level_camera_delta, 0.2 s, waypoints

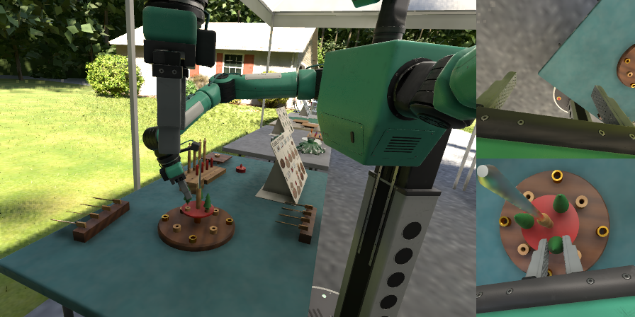R -139 375 767, 41 90 12, 29 0 -96, 21. L -73 66 307, 0 100 0, -16 0 99, 110. Base. Camera 515, 2 30 95, 100 -8 0

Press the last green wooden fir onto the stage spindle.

R501504500500500501480 L500500500500500500500 B500500500
